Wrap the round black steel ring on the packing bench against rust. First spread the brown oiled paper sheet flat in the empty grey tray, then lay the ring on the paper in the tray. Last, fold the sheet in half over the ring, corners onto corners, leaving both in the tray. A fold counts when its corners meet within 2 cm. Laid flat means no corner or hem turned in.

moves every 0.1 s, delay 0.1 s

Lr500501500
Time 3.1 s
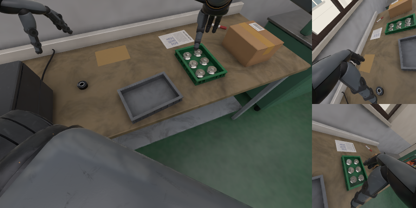C559 R541572360501600500541500591096t517487622i529606624m506607625r482607621e596534277 L416567350500600499458499409096t517513622i529394623m506393625r482393621e386580267

L501505508500501500500t500495502i499506501m500506500r501506500
L503513520500503500500t500489502i499511501m500512500r501512500
L504519532500504500500i499507501m500512500r501512500
L505524540500505500500t500494500i500505500m500505500r500505500
L505527543501505500500t500497500i500504500m500503500r500503500
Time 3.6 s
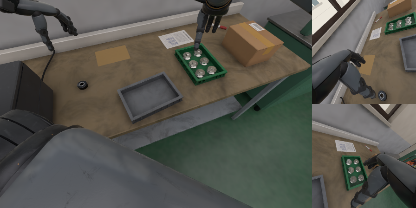C559 R541572360501600500541500591096t517487622i529606624m506607625r482607621e596534277 L417574360500600499454499411081t517502624i528404625m506405625r483406621e386579271

L505527544501505500500t500501500i500500499m500501500
L505527544501505501500t500494501i500503501m500504500
L505527545501506501500t500498500i500501500m500501500
L505528545501506500500t500496500i500504500m500501500
L506528545502505500500t500492500i500506500m500502500
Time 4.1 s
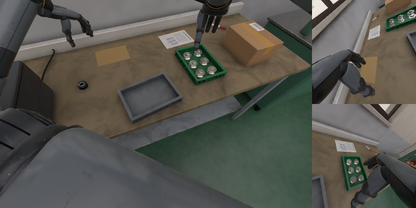C559 R541572360501600500541499591096t517487622i529606624m506607625r482607621e596534277 L420589384500600498445498416073t517498624i528408625m506408625r483407621e387574284

L505527545502505500500t500501499i500499500m500499500
L505527545501506500500m500499500
L505527545501506500500
L505527545502505500500t500502500
L505530539502504500500
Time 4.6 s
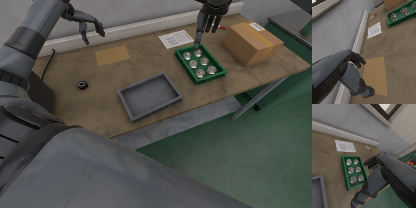C559 R541572360501600500541499591096t517487622i529606624m506607625r482607621e596534277 L423605409500600498437499423074t517498623i528408625m506407625r483407621e398572304

L505535530501504500500
L503536518
L502532507
L501522501
L500510499
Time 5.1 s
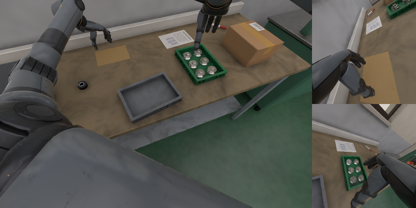C560 R541572360501600500541500591096t517487622i529606624m506607625r482607621e596534277 L424623420500600499433499425075t517499624i528408625m506407625r483407621e412575316

L500502499
hold
hold
L500507501
L501518502
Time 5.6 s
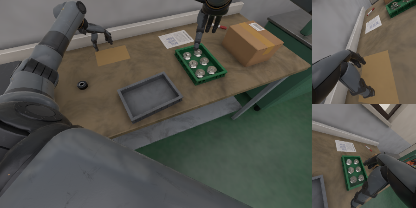C559 R541572360500600500541500591096t517487622i529606624m506607625r482607621e596534277 L424624420500600499434500425075t517499624i528408625m506407625r483407621e412576316

L503526503501500500500
L503528503
L502524503
L502518502500499501500
L502511501
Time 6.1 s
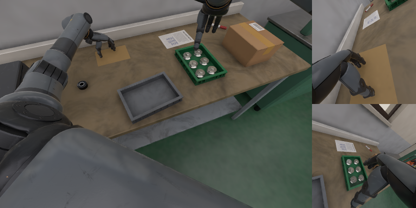C560 R541572360501600500541500591096t517487622i529606624m506607625r482607621e596534277 L425637421500600500434500425075t517499624i528408625m506407625r483407621e417579318

hold
L500500500
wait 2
L500500500
L500502500
L500503500
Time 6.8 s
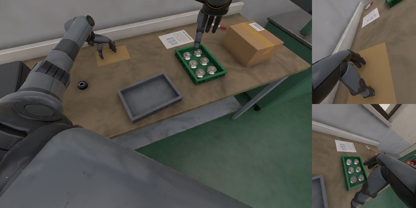C559 R541572360501600500541500591096t517487622i529606624m506607625r482607621e596534277 L425640421499600500434499425075t517499624i528408625m506407625r483407621e418580318

L500502500
L500502500
L500503500
R500500500 L500503497500496500500
L500503492500489499500
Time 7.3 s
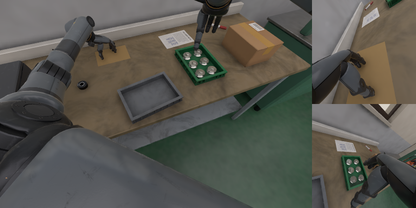C559 R541572360500600500541500591096t517487622i529606624m506607625r482607621e596534277 L425640422499600501435500424074t517499624i528408625m506408624r483407621e419580319

L500504488500485499500
L500504487499484500500
L501504490499488500500
L501504496499494499500
L500504499m500502501
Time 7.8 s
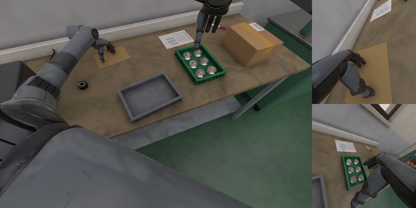C559 R541571360500600500541500591096t517487622i529606624m506607625r482607621e596534277 L426640417500600501454501411075t517499623i528408625m506406624r483407621e410586309

hold
hold
L500500500500500500500
L499497499
L499494498499501501500m500501500
L499493498499505501500
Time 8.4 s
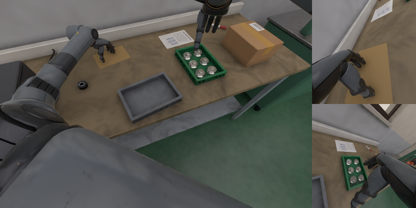C559 R541572360501600500541500591096t517487622i529606624m506607625r482607621e596534277 L425640417501600501455501411075t517499624i528408625m506408625r483407621e409586307

L498495498499511500500m500499499
L497498498499514500500
L497500498500516501500
L497501497500517501500
L497500497499517500500
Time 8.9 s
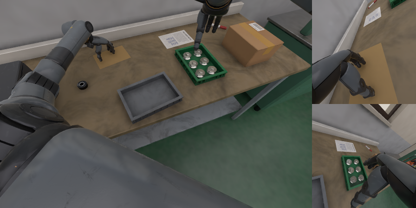C559 R541572360501600500541500591096t517487622i529606624m506607625r482607621e596534277 L424638415499600500437500422075t517499624i528408625m506407624r483407621e410583310

L497499497499516500500
L497500497499515501500
L498500498500510501500
hold
hold
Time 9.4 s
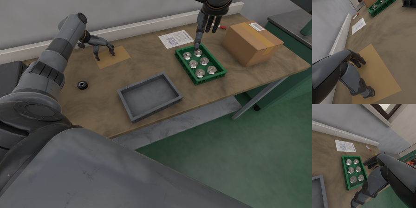C559 R541572360501600500541500591096t517487622i529606624m506607625r482607621e596534277 L423638414499600500418499442075t517499624i528408625m506407624r483407621e415579316

hold
hold
L500504502499504499500
L500507503499507499500
L501505502500505499500
L500502500500502500500
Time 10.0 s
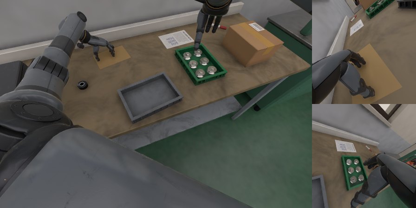C559 R541572360501600500541500591096t517487622i529606624m506607625r482607621e596534277 L423640415500600499415500447075t517499624i528408625m506407624r483407621e420576321

hold
Lm500500501
hold
hold
L500502500
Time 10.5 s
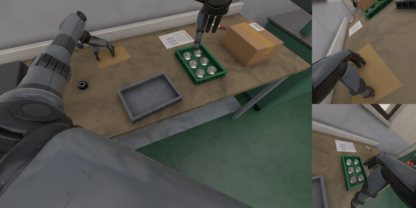C559 R541572360501600500541500591096t517487622i529606624m506607625r482607621e596534277 L423640415500600500414500448075t517499624i528408625m506407625r483407621e421576322

hold
L500503500
L500504500
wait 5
L500504500
L500505500
hold
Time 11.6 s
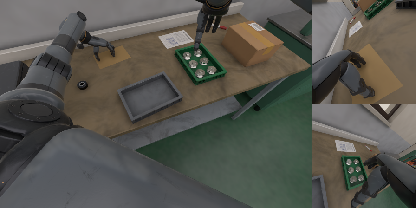C559 R541572360500600500541500591096t517487622i529606624m506607625r482607621e596534277 L423640415501600500414501449075t517499624i528408625m506408624r483407621e421576322

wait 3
Lm500498501
hold
hold
Lt500494500i500505500m500506501r500505500
Lt500488500i499510500m500512500r501511500
Lt500488500i499511500m500512500r501512500
Lt500489500i499511500m500512500r501512500
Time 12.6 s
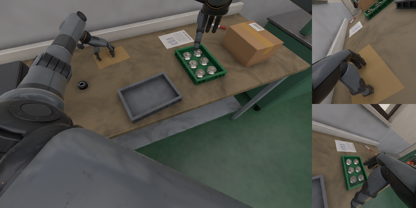C559 R541572360500600500541500591096t517487622i529606624m506607625r482607621e596534277 L423640415501600500414501449060t517492624i527415625m506415624r484415621e421576322

Lt500489500i499512500m500510500r501510500
Li500505500m500505500r500505500
Lt500498500i499505500m500504500r500503500
Lt500497500i500504500
Lt501492498i499507499m500503499r500505500
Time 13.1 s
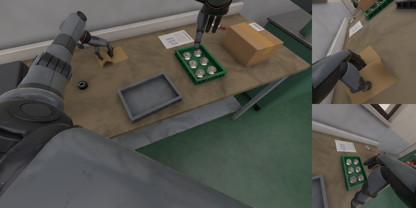C559 R541572360500600500541500591096t517487622i529606624m506607625r482607621e596534277 L423640415501600500414501448040t517481624i526423625m506427624r485426621e421576322

L498505499t502480496i499513498m500506499r500505500
Lt502479495i499514497m500507498r500505500
Lt501488497i499508498m500505499r500504500
Lt500499500i500503500m500503500r500505500
Lt499506502i500499501m500501501r500505500
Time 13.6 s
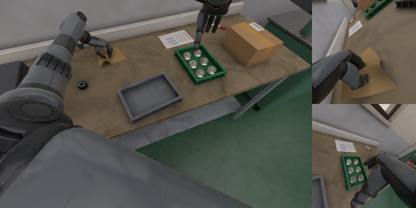C559 R541572360500600500541500591096t517487622i529606624m506607625r482607621e596534277 L423641415500600500414500448009t518462619i525437622m506434623r486433621e421576322

Lt499507503i500498502
Lt499507503m500501501r500503500
Lt499506502r500502500
Lr500503500
Lm500501500
Lt499503501
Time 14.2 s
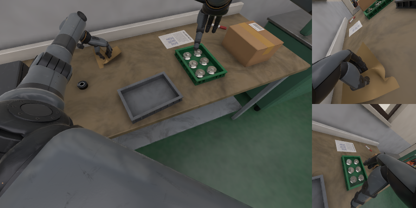C559 R541572360500600500541500591096t517487622i529606624m506607625r482607621e596534277 L423640415500600500414500448015t517468622i525437624m506436624r486440621e421576322

R500498501 L500501500
R500492501e500492500 L500496500t499504501e501493500
R500485500e500484500 L499488500t500503501r500501500e502484501
R500479499e500479500 L500479500t500503501i500498501m500497501r500495500e500479500
R500475499e499478500 L501474499t500507500i501492500m500491500r499492499e497480498
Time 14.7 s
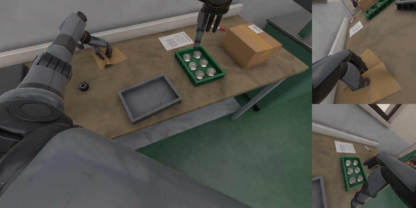C560 R541571360501600500541500591096t517487622i529606624m506607625r482607621e596535277 L423641415500600499414500448020t517472623i525435624m506436624r486440621e422577322

R500503499e501500500 L500503499m500492500r499491500e504498502
Re501514500 Lt500505500r499491500e503512502
R501510502
hold
R500499498
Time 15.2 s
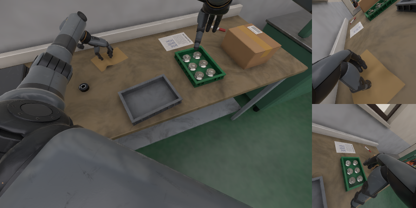C560 R541571360500600500541500591096t517487622i529606623m506607625r482607621e596534276 L423641414500600499414500448035t517479624i526428624m506428624r485428621e421576321

L500497498
L501491499
L501483500
L502476498
L503472495
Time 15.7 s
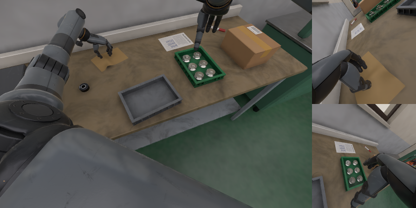C560 R541571360501600500541500591096t517487622i529606623m506607625r482607621e596534277 L423636415500600499414500448035t517479624i526427624m506428624r485427621e419576320

L504465494
L506460493
L506461493
L505467494
L503481497
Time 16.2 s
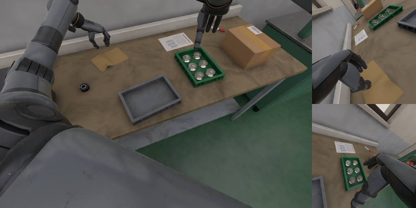C559 R541571360500600500541500591096t517487622i529606623m506607625r482607621e596534277 L426616412500600500414500448035t517479624i526427624m506428624r485427621e410574315

L501493499
hold
hold
L496514503500497500500t500502500i500497500m500497500r500497500
L492527505500494500500t500508500i501492500m500491500r499492500
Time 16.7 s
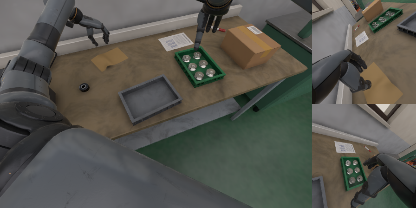C559 R541571360501600500541500591096t517487622i529606623m506607625r482607621e596534277 L426613411500600500415500448035t517479624i526427624m506428624r485427621e409573315

L489533506500492500500t500513500i501487500m500487500r499487500
L489532507501492500500t500517500i501484500m500484500r499485500
L491530506501493500500m500488500r499488500
L493526504500495500500
L496524502m500498500
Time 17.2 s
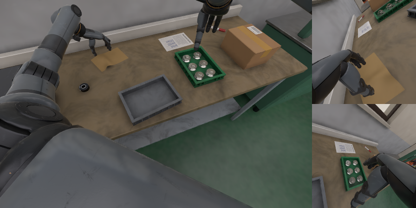C559 R541571360501600500541500591096t517487622i529606623m506607625r482607621e596534277 L421631414500600499422500437072t517497624i528409624m506408625r483409621e412578315

L499522501501499501500
L500520501
L499517500
L500510500
hold
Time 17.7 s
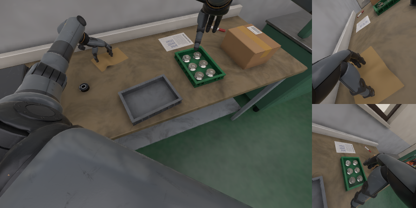C559 R541571360501600500541500591096t517487622i529606623m506607625r482607621e596534277 L420642415500600500424500436074t516499624i528408624m506408625r483407621e416580316

hold
hold
hold
L499506500
L499512500
L500509500
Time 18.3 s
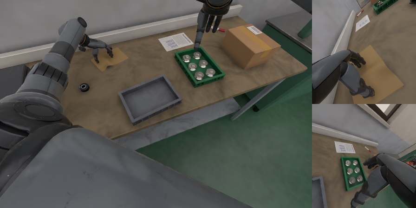C559 R541571360501600500541500591096t517487622i529606623m506607625r482607621e596534277 L420644415500600500423500436074t516499624i528408624m506408625r483407621e417580317

hold
hold
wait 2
L500502500
hold
L500503499
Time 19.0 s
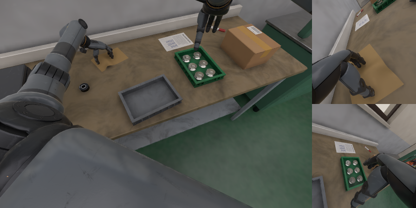C559 R541571360500600500541500591096t517487622i529606623m506607625r482607621e596534277 L420645415500600500423500436074t516499624i528408624m506408624r483407621e418581318

L500504499
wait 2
L500504500m500499501
hold
L500504499
hold
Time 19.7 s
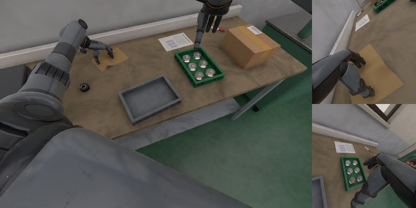C559 R541571360500600500541500591096t517487622i529606623m506607625r482607621e596534277 L420645415500600501424501436074t516499624i528408624m506408624r483407621e418581318

hold
Lt500495500i499507500m500506500r500505500
Lt500489500i499513500m500511500r501511500
L500505499t500488500i499513500m500512500r501512500
Lt500489500i499513500m500512500r501512500
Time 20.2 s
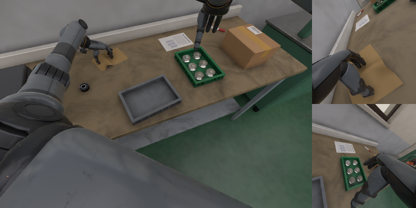C559 R541571360500600500541500591096t517487622i529606623m506607625r482607621e596534277 L420645415500600501424501436065t516495624i527415624m506412624r484413621e418581318

Lt501489500i499512500m500512500r501512500
Lt501490500i499512500m500512500r501512500
Lt501490500i499511500m500512500r501511500
L500505500t500489500i500504500m500505500r500505500
Lt500488500i500504500m500504500r500503500
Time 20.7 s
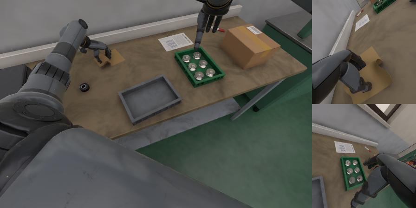C559 R541571360500600500541499591096t517487622i529606623m506607625r482607621e596534277 L420645415500600500424500436034t517483624i525432625m506432624r486432621e418581318

Lt501493499i500504500r500506500
L500505500t502481495i499512497m500507498r501508500
Lt503472491i499518495m500510497r501507500
Lt502478493i499515495
Lt501491497i499507498m500504499r500504500
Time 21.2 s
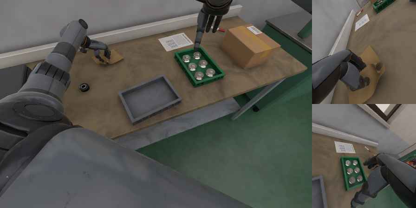C559 R541571360500600500541500591096t517487622i529606623m506607625r482607621e596534277 L420646415500600500424500436004t517463621i524444623m506441623r486441621e418581318

Lt501497500i500504500m500502501r500504500
Lt501502501i500502500m500501501
Lt500503502i500502501m500501501r500504499
Lt500504502m500501501r500504499
Lt500504502i500500501
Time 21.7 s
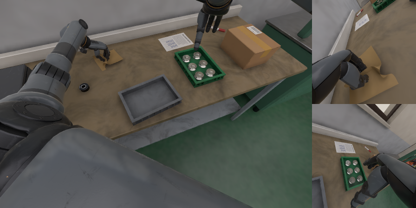C559 R541571360500600500541500591096t517487622i529606623m506607625r482607621e596534277 L420645415500600500424500436001t517463621i524446623m506444623r487446622e418581318

Lt500502501m500502501r500504500
hold
Lt500502501m500501500
R499497501 L499500499r500502500
R499491501e500491500 L499495499e501491501
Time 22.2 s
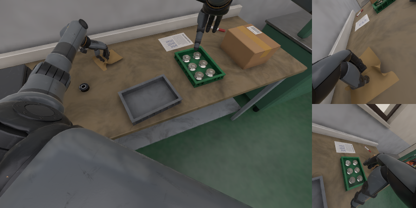C559 R541571360500600500541500591096t517487622i529606623m506607625r482607621e596534277 L420645415500600500423500436002t517465623i524447624m506446624r487450621e418581318

R499484500e500483500 L499486500e503482502
R500479499e500477500 L500478500e502476502
R501475498e500476500 L501473499e499476500
R501470499e499474500 L500469500e497476499
R500472500e499475500 L500472500e498477499
